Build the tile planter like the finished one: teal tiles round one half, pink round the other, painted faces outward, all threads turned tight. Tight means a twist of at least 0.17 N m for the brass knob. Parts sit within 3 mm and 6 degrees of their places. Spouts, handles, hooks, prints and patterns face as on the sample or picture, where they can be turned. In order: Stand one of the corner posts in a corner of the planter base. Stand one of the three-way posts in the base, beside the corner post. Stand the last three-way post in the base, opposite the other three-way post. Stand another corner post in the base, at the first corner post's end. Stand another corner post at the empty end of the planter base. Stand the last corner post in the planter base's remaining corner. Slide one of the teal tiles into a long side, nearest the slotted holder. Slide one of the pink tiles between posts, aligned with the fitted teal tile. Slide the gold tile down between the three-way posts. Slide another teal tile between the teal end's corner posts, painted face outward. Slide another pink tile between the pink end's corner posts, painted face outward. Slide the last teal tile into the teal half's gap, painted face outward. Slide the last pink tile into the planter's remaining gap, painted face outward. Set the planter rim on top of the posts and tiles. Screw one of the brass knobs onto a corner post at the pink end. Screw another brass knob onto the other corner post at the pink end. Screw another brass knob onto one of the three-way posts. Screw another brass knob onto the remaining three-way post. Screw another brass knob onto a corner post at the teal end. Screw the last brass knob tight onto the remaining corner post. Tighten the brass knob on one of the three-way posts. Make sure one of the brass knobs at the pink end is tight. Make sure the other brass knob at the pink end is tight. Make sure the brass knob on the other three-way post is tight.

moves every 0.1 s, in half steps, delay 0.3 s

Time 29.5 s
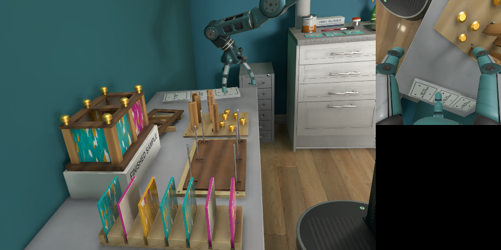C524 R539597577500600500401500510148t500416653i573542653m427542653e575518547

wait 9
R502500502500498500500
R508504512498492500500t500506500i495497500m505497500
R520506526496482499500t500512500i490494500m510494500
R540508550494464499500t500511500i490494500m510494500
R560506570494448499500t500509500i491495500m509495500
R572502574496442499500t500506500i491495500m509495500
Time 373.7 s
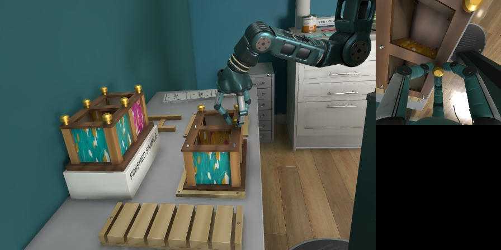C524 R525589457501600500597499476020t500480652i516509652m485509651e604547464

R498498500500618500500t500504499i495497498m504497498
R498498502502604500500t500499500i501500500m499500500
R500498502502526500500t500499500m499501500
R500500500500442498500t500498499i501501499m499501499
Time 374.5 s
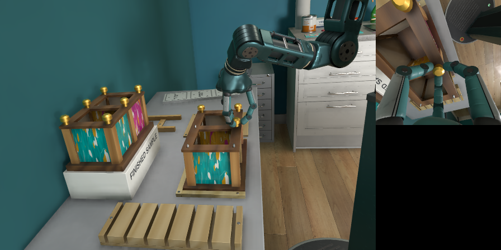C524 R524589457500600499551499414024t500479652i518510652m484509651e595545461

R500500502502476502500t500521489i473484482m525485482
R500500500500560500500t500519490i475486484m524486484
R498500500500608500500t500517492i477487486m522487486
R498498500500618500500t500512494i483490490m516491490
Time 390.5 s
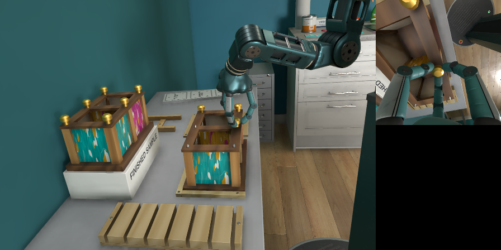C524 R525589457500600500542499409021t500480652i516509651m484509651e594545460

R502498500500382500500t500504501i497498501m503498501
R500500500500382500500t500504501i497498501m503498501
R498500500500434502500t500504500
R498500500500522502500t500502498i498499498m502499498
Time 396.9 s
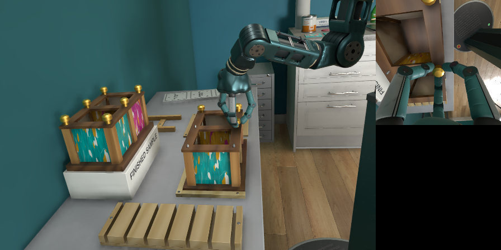C524 R525589457500600499560499420021t500481652i516509651m484509651e597546462

R502500500500386500500t500497501
R502500500500382500500t500505500i496498500m504498500
R500500500500382500500t500506500i496497500
R498500502500432502500t500506500
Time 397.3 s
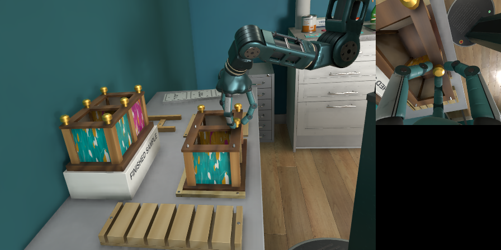C524 R524589457501600500559500420030t500476652i520512652m480512652e597546461

R498500502500522502500t500502499i498499499m502499499
R502500500500590500500t500504498i494497497m506497497
R500500498500614500500t500505497i493496496m508495496
R500500500500618500500t500503499i497498499m504498499
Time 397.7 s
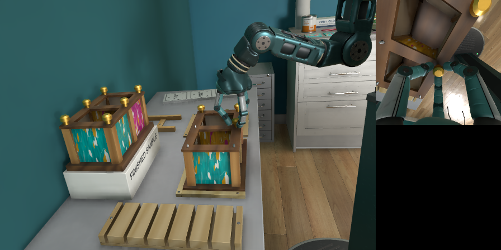C524 R524589457500600500598500479024t500480653i518510653m483510653e605547464

R500498500500618500500t500500501i501501501m499501501
R500498500502594500500t500499501i502501501m498501501
R500498500502548500500t500498500i503502500m497501500
Rt500497500i503502500m497502500
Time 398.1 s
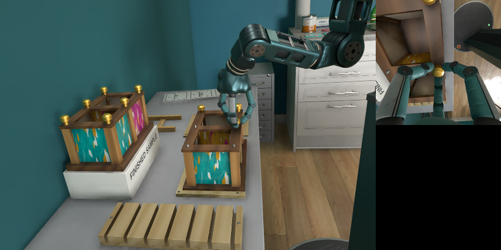C524 R525589457500600499560499420021t500480652i516509651m484509652e597546462

R500500500t500496500i504502500m496502500
Rt500497500
Rt500498499i501501500
R500500500498466500500
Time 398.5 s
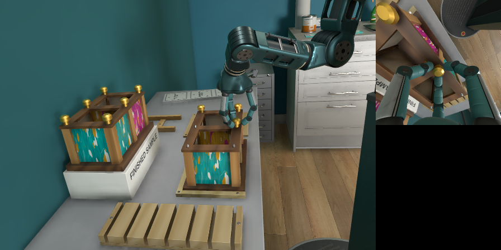C524 R525589457500600500521500402027t500478653i519511652m481511653e590544459

R500500500498420500500
R502500500500392500500
R502500500500384500500t500501500m502499500
R502500500500384500500t500505500i496498500m505497499
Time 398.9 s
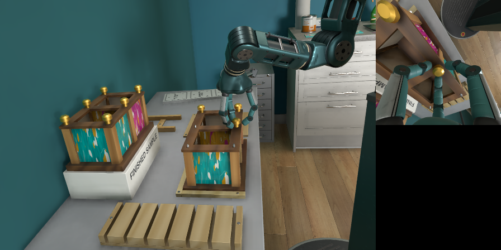C524 R524589457500600500530500404033t500475652i521512652m478512653e591545460

R500500502500386502500m505497500
R500500502500450502500t500505500i496498500m504498500
R500500502500538502500t500501499i498499499m502499499
R500500500500598500500t500506498i493496497m508495496
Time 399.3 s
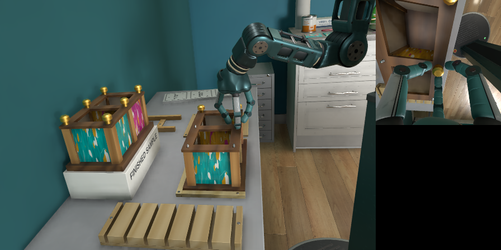C524 R525589457501600500589499454031t500476652i521512652m480512653e602546464

R500500500502616500500t500508496i490494495m511494494
R498498500502618500500t500504499i496498499m504498499
R498498500500614500500t500499501i502501501m499501501
R498498500500550500500t500498501i503502501m498501501
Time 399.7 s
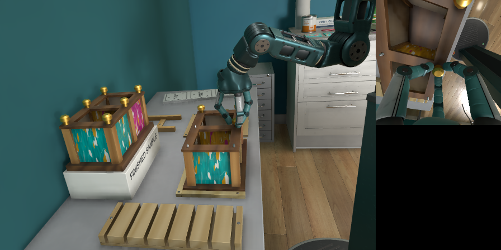C524 R525589457501600499585499448022t500480652i517510652m484510652e602546463

R500500500500462500500t500497500i503502500m497502500
R502500500500402498500t500497500i503502500m497502500
R504500501500384500500t500502500i499500500m502499500
R502500500500382500500t500502499m502499499
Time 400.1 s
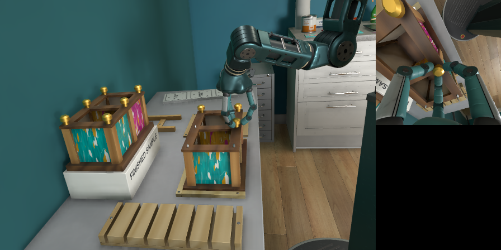C524 R524589457500600500534500406024t500479653i518510652m483510653e592545460

R500500500500386502500t500508497i491495496m510494496
R498500502500450502500t500514493i483490490m517490490
R500500502500540502500t500516493i482489490m519489489
R500498500500598500500t500514494
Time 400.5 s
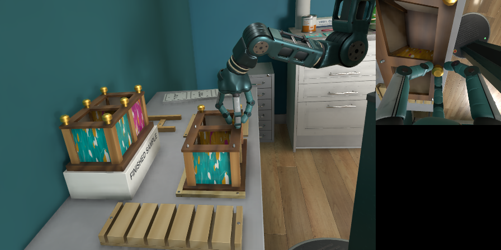C524 R525589457501600500589499455026t500479653i519511652m483510653e602546464

R500498500500616500500t500513494i485491492m516491490
R500498500500618500500t500506498i493496497m507496497
R500498500500614500500t500499500i500500499m499500500
R500498500502552500500i501501500
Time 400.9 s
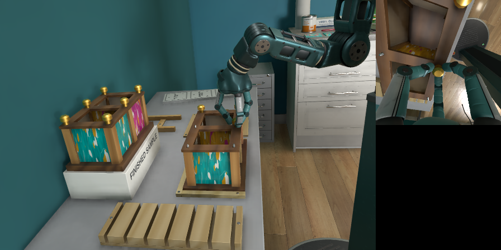C524 R525589457500600500585499448019t500481651i515509651m485509651e602546463

R500500500500462500500t500498500i501501500m499501500
R502500500500402498500i501501500m499501500
R502500502500384500500i502501501m499500501
R502500502500382500500t500504499i496498499m505497499
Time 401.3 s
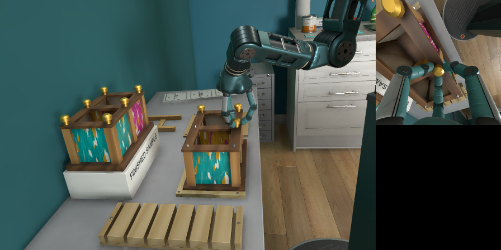C524 R524589457500600500534500406023t500480652i517510651m484509652e592545460

R500500500500384502500t500512495i486492493m515491492
R498500500500450502500t500519491i477487486m524486485
R500500500500538502500
R500498500500598500500t500513494i485491491m518490489
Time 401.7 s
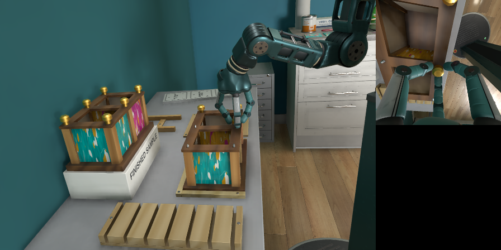C524 R525589457501600500589499454024t500479652i518510652m483510652e602546464

R498498500500616500500t500509496i490494495m512493493
R498498500500618500500t500504498i495497498m506497497
R500498500500614500500t500500499i499500500m501500500
R500498500500552500500t500499500i501500500m499500500
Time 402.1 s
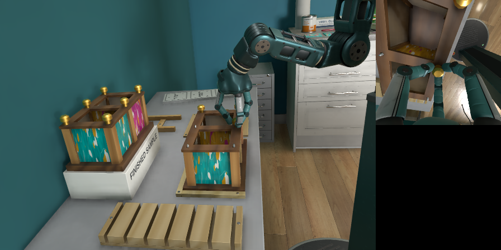C524 R525589457501600500585499448019t500481651i515509650m485509651e602546463

R500500500500462500500t500499500i501501500m499501500
R500500500500402500500t500498500i501501499m499501499
R502500502500384500500t500498501i502501501m500500501
R502498502500384500500t500503499i495497499m506497498
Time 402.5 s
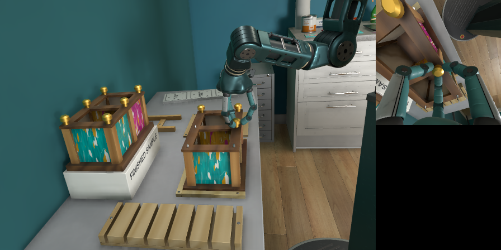C524 R525589457500600500534499406023t500480651i517510651m484509652e592545460

R500500500500386502500t500513495i485491493m517490492
R498500500500450502500t500521490i475486485m526485483
R500500500500538502500i477487485
R498500500500598500500t500514493i482490489m519489487
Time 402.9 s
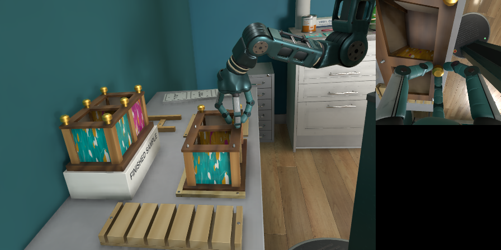C524 R525589457501600500589499454024t500478652i518510651m483510652e602546464

R498500500500616500500t500509496i489494494m513493493
R498500502500618500500t500504498i495497497m506497497
R500500502502616500500t500499500i499500500m500500501
R500498502502586500500i501500500m499500500
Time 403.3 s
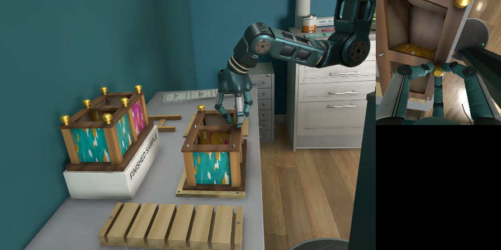C524 R525589457501600499585499448019t500481651i515509651m485508651e602546463

R500500502500540498500t500499500m499501500
R500500502500510498500t500498500i501501500m499501499
hold
Rt500499500i500500499
